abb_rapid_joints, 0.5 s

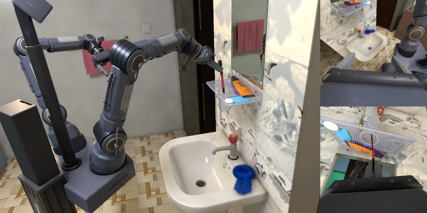R joints 24 7 23 85 117 -58 -138, 525 -450 582, 51 -54 -67, 55 80 -23, 5. L joints -23 4 -13 98 34 76 85, 379 65 575, -2 -79 -62, -99 9 -8, 110. Torso joints 542. Camera -467 -924 931, 69 58 -42, 60 -79 -11
T_ROB_R: MoveAbsJ [23.6,7.0,23.4,85.4,117.4,-58.2,-138.4], vmax, fine, tool0;
T_ROB_R: g_MoveTo 5.0;
T_ROB_L: MoveAbsJ [-22.6,3.6,-13.0,97.7,33.5,76.5,85.3], vmax, fine, tool0;
T_ROB_L: g_MoveTo 110.0;
Set_torso [541.6];

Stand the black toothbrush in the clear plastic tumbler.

T_ROB_R: MoveAbsJ [24.9,8.3,21.1,94.1,111.6,-50.8,-129.4], vmax, fine, tool0;
T_ROB_R: g_MoveTo 0.1;
